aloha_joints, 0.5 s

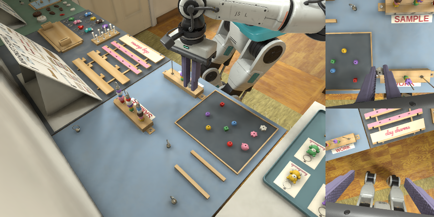R joints 105 0 -78 88 104 -102 90, 367 69 262, 0 0 -100, 0 -100 0, 128. L joints 61 65 -57 99 79 -98 61, 452 390 90, 0 1 -100, 52 -85 -1, 18. Torso joints 346. Base. Camera 649 843 565, -13 -63 -77, -95 30 -8
[1.063, 1.139, -0.987, 1.724, 1.375, -1.715, 1.059, 0.14, 1.827, 0.007, -1.365, 1.531, 1.824, -1.783, 1.578, 1.00, 0.346, 0.000, 0.000, 0.000]

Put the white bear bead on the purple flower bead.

[1.125, 0.984, -0.973, 1.833, 1.384, -1.846, 1.943, 0.11, 1.828, 0.006, -1.364, 1.531, 1.824, -1.783, 1.579, 1.00, 0.345, 0.000, 0.000, 0.000]
